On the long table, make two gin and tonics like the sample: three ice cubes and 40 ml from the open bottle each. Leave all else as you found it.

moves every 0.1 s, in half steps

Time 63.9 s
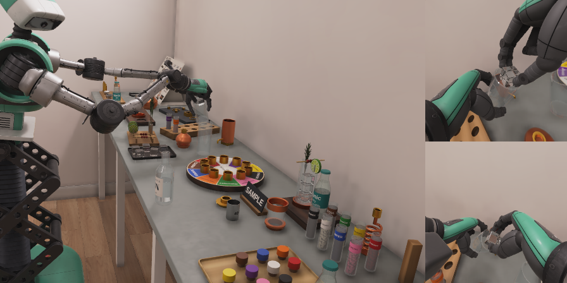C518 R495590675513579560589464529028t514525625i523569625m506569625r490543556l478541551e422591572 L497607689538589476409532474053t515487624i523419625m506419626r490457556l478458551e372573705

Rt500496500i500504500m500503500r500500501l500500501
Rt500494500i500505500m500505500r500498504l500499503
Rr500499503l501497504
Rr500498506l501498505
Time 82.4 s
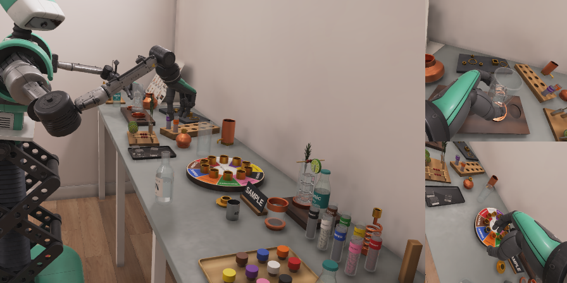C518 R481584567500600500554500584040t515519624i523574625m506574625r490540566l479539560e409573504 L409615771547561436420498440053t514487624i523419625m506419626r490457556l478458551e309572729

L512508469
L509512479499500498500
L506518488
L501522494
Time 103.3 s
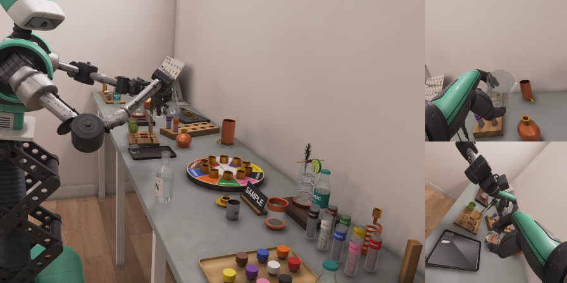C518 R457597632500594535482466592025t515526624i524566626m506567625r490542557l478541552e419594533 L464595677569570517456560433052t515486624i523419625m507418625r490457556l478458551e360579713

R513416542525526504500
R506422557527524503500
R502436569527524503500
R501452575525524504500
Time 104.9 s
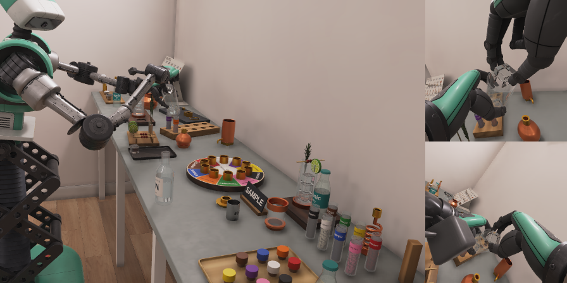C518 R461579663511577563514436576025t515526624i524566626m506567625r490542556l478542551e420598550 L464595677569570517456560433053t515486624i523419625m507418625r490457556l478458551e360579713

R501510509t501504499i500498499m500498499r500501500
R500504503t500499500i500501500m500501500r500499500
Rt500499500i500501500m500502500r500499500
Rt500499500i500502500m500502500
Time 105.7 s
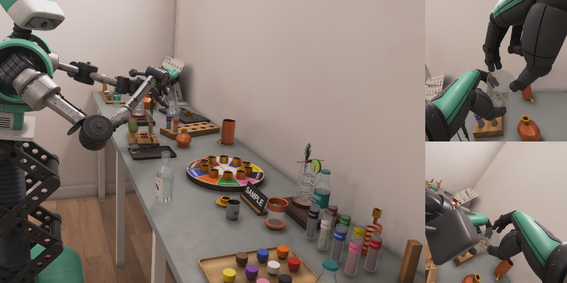C518 R461580664511577563514436576040t515520625i524575626m506574625r490541560l478541554e419599550 L464595677569570517456560433053t516486624i523419625m507418625r490457556l478458551e360579713

Rl501499503
R496488491r500499504l500500503
R494472477i500499500r500500502l500500502
R493474463494496499500r500500502
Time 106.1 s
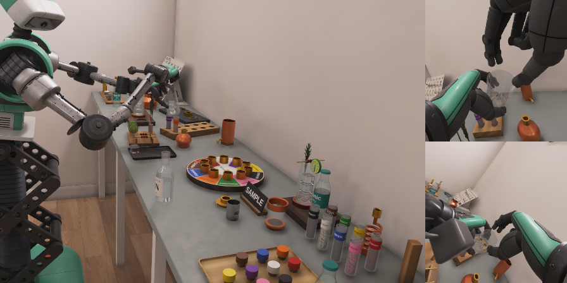C518 R461577661511577563514436576040t515519625i524575626m506575625r490540565l478540558e420598549 L464595677569570517456560433053t516486624i523419625m507418625r490457556l478458551e360579713

R495490452487492499500
R495512437480486499500l501500501
R496536425474480498500
R496556422472478498500
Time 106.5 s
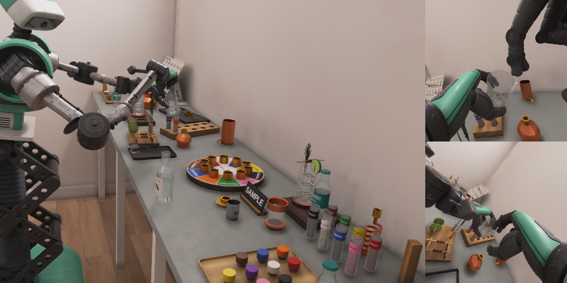C518 R460582646506586551503449586040t515519625i524574626m506575625r490540566l479540559e420595541 L464595677569570517456560433053t516486624i523419625m507418625r490457556l478458551e360579713

R497568426470478496500
R490578441469478498500
R477584457470476499500l500499501
R460584474472478498500
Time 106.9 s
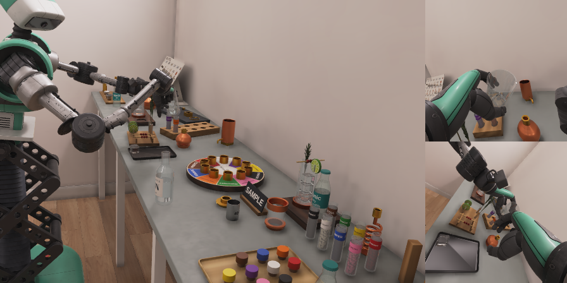C518 R456600634501595531487469594040t515519625i524574626m506575625r490540566l479539560e419594534 L464595677569570517456560434053t516486624i523419625m507418625r490457556l478458551e360579713

R440582488469478498500
R428574502469478498500e500502500 Li500514499
R424568510470478496500
R430558512474480498500
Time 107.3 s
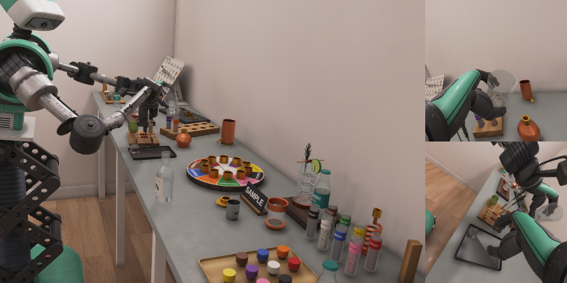C518 R441616633500600510471491595040t515519625i524574626m506575625r490540566l479539560e418595534 L464595677569570517456560433052t516486624i524419626m507418625r490457556l478458551e360579713

R442550512479484498500
R463542509484490499500
R482534505493494500500
R493520500
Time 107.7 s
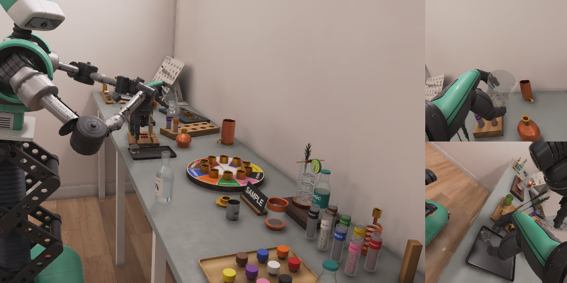C518 R434625635500600500464500593040t515519625i524574626m506575625r490540566l479539560e418597537 L464595677569570517456560433052t516486624i524419626m507418625r490457556l478458551e360579713

R497508500
R500500500500500500500
R500498500
hold
R500502503500496500500
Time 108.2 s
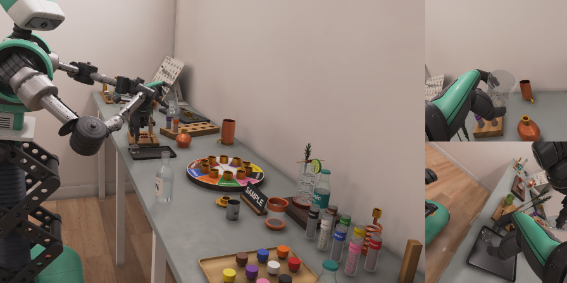C518 R434625635500600500464500593040t515519625i524574626m506575625r490540566l479539560e417598537 L464595677569570517456560433052t516486624i524419626m507418625r490457556l478458551e360579713

R497508507500490500500
R494516512500482500500
R492522516500476500500
R495530513500480500500
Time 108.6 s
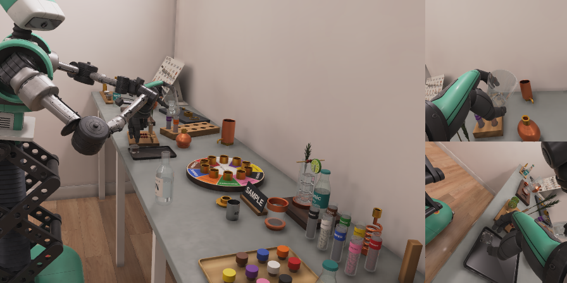C518 R433629637500600500453500588040t515519625i524574626m506575625r490540566l479539560e418598541 L464595677569570517456560433052t516486624i524419626m507418625r490457556l478458551e360579713

R497538510500488500500
R498538504500494500500
R497530500t500502500i500497500m500499500
R499516498t500506500i500493500m500495500
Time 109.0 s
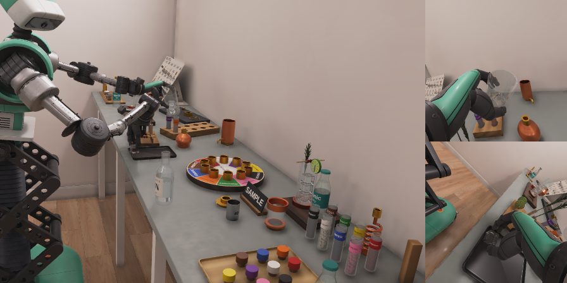C518 R433637638500600500447500585039t515519625i524573626m506574625r490540566l479539560e417601543 L464595677569570517456560433052t516486624i524419626m507418625r490457556l478458551e360579713

R500506500m500495500
R500502500t500505500i500493500m500495500
Rt500505500i500493500m500495500
Rt500500499i499498500m500495500
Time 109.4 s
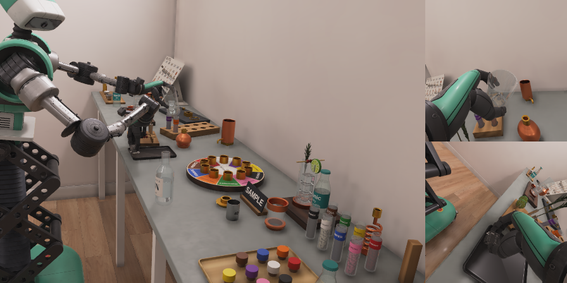C518 R433638638500600500448500585028t515524625i524566626m506569626r490540566l479539560e417601543 L464595677569570517456560433052t516486624i524419626m507418625r490457556l478458551e360579713

Rt500503499i499496499m500499499
Rt501509498i499495498m500498499r500500499l500501499
Rt501515497i499492498m500496498r500500497l501500497
Rt502517496i499491498m500494498l501500497
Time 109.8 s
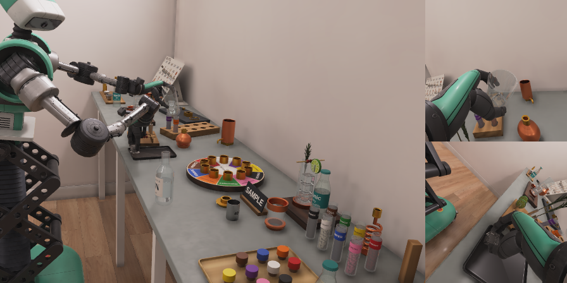C518 R433638638500600500448500585026t515524624i524565626m506567625r490540565l479539559e417601543 L464595677569570517456560433052t516486624i524419626m507418625r490457556l478458551e360579713

R499484498r500500497l501500497
R499462498i499491497r500500497l501500497
R506446498504504499500 Lt504469493i498514498m499516497
R518440495511510502500r500500497l500500498
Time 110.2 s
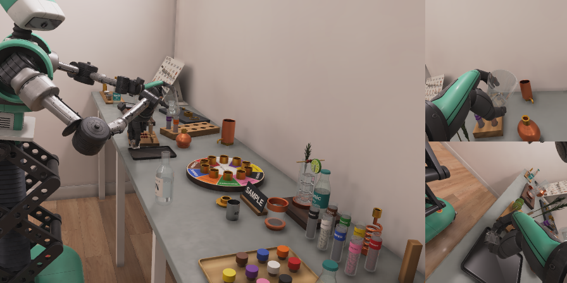C518 R433631638500600501449499586025t514526624i524565626m506567625r490540561l480539555e418599543 L464595677569570517456560433052t516486624i524419626m507418625r490457556l478458551e360579713

R536434489518518505500
R553426485522522504500r500501497l500501498
R563422482523524505500 Lt500468493
R563422482525526504500
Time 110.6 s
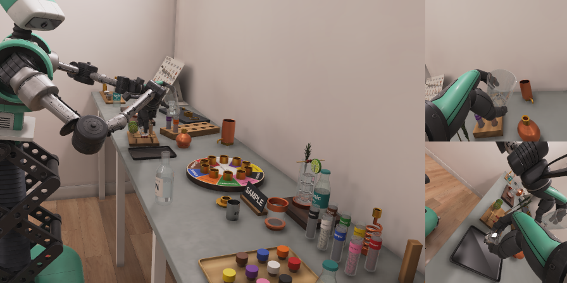C518 R444615636498599517463484591025t514526624i524565626m506567625r490541558l479540553e418596537 L464595677569570517456560434052t518486625i523419625m506419625r490457556l478458551e360579713

R561422486525526504500r500501498l500501499
R556420490525526504500
R549416500525526504500e506486491
R542414512525524504500r499501499l500501499e507486500
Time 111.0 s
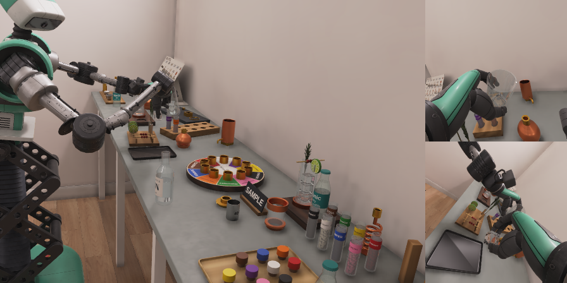C518 R456600634499594533480468592025t514526624i524565626m506567625r490542556l479541552e419594534 L464595677569570517456560434052t517487625i523419625m506419625r490457556l478458551e360579713

R531416530525524504500
R518422546525526504500
R504432561525526504500
R494440568525524504500
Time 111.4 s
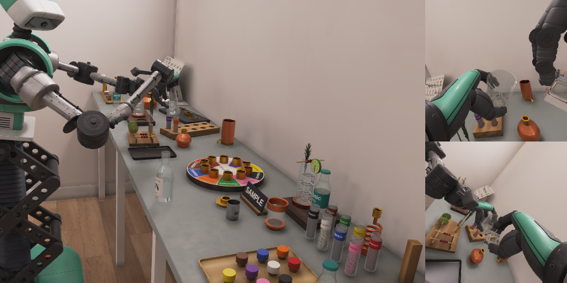C518 R462580645504586552501448586025t514526624i524565626m506567625r490542556l478542551e421593539 L464595677569570517456560434052t517487625i523419625m506419625r490457556l478458551e360579713

R490456566524522503500
R492472557518518502500 Lt500468492m500515496
R494492543513512501500
R496508530507506500500
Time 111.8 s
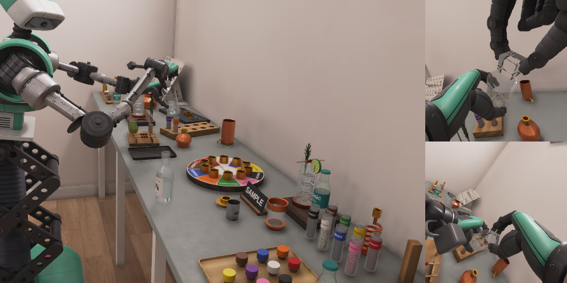C518 R460574657510578561512438577025t514526624i524565626m506567625r490542556l478542551e421595546 L464595677569570517456560433052t516487624i523419625m506419625r490457556l478458551e360579713

R499512516503504500500
R499506506
hold
hold
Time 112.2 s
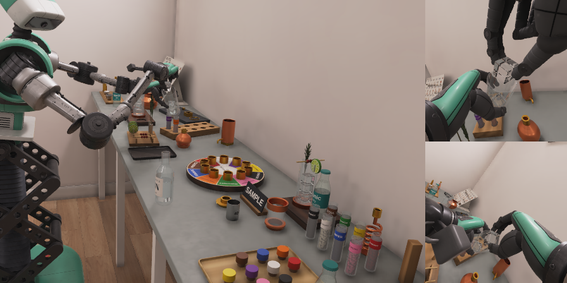C518 R460575660511577563515436576025t514526624i524565626m506567625r490542556l478542551e421596547 L464595677569570517456560434052t515487624i523419625m506419625r490457556l478458551e360579713

R503510508
R504520517502498499500
R504520519
R503516515t503512497i499493498m500496498r500501500
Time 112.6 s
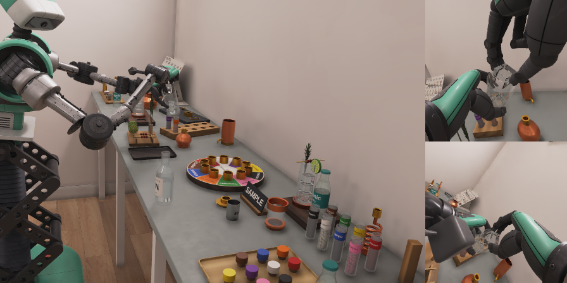C518 R461578662511577563514436575025t514526624i524565626m506567625r490542556l478542551e420597549 L464595677569570517456560433052t515487624i523419625m506419625r490457556l478458551e360579713

R500510507t501504499i500498499m500498499r500501500
R500504503t500499500i500501500m500501500r500499500
Rt499499500i500501500m500502500r500499500
Rt499499500i500502500m500502500
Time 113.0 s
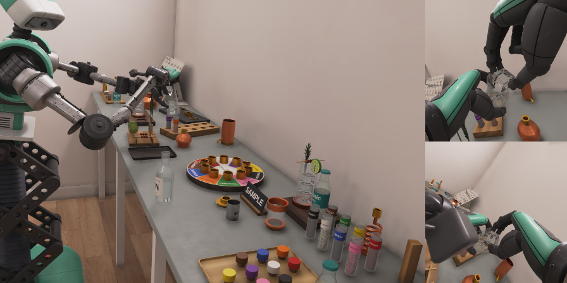C518 R461580664511577563513436575029t515523624i525566626m507568625r490542556l478542551e420598550 L464595677569570517456560434052t515487624i523419625m506419625r490457556l478458551e360579713

Rt500498500i500502500m500503500
Rt500495500i499509500m500506500r500500503l500498504
Rt500496500i499507500r500499503l500499503
Rr500499507l501498506
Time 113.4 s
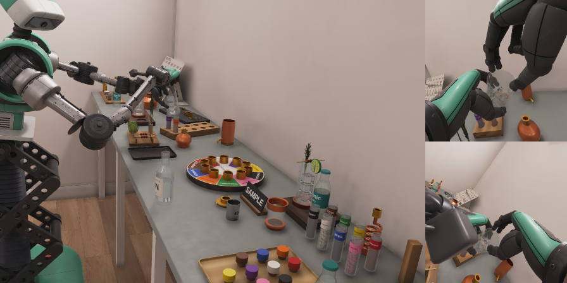C518 R462580664511577563513436575038t514520624i524573626m507574625r490541558l478540554e420598550 L464595677569570517456560433052t515487624i523419625m506419625r490457556l478458551e360579713

R498496497r500499505l501499504
R496484488l500500503
R496472473t501498500i500502500m500502501r500500502l500500502
R499474457496504501500t501492500i500508500m500508501r500500502
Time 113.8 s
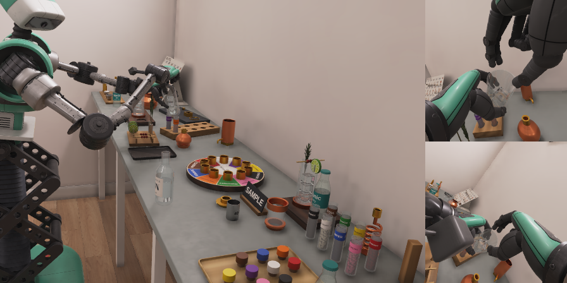C518 R461577661511577563514436575041t515519624i524575626m507575625r490540564l478540558e420597548 L464595677569570517456560433052t515487624i523419625m506419625r490457556l478458551e360579713

R504484443490506503500t500487500i500513500m500513500r500500502
R511492426485508506500t500486500i500514500m500514500r500500502l501500501
R517498410481510508500t500490500 L500496503500498500500
R518504404480512509500 L505490524496492498500
